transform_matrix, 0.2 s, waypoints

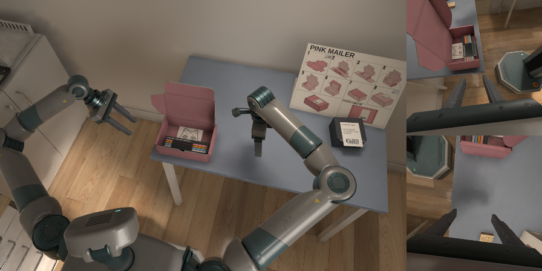R 611 -302 136, 0 -12 -99, 100 2 0, 105. L 559 219 140, 2 -57 -82, -100 -3 0, 50. Base. Camera -22 -260 1207, 49 15 -86, 24 -97 -3
right matrix: -0.019 1.000 -0.001 0.611 0.992 0.019 -0.123 -0.302 -0.123 -0.004 -0.992 0.136; gripper: 0.105
left matrix: 0.023 -1.000 0.016 0.559 -0.824 -0.028 -0.565 0.219 0.566 0.000 -0.825 0.140; gripper: 0.050
base: 0.000 0.000 0.000

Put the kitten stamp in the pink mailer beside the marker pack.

right matrix: -0.010 1.000 0.004 0.647 0.984 0.010 -0.178 -0.370 -0.178 0.002 -0.984 0.133
left matrix: 0.023 -1.000 0.016 0.559 -0.825 -0.028 -0.565 0.219 0.565 0.000 -0.825 0.140
